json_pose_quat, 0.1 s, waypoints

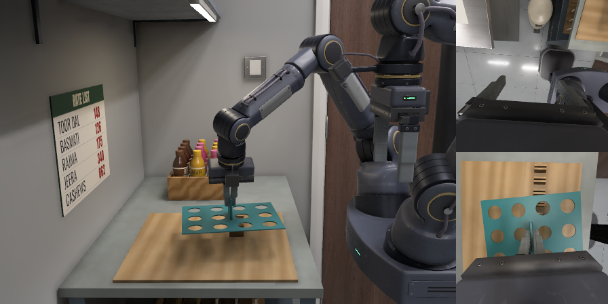R 490 -28 130, 5 -34 -94, -99 -14 0, 6. L 218 382 335, 0 0 -100, 0 -100 0, 110. Base. Camera 437 1048 510, 5 -97 -23, -100 -5 -2
{"right": {"position": [0.490, -0.028, 0.130], "rotation": [0.113, 0.745, -0.644, 0.131], "gripper": 0.006}, "left": {"position": [0.218, 0.382, 0.335], "rotation": [0.001, 1.000, 0.000, -0.001], "gripper": 0.110}, "base": [0.000, 0.000, 0.000]}

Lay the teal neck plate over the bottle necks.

{"right": {"position": [0.498, -0.059, 0.144], "rotation": [0.108, 0.773, -0.611, 0.136], "gripper": 0.000}, "left": {"position": [0.218, 0.382, 0.336], "rotation": [0.000, 1.000, 0.000, 0.000]}}
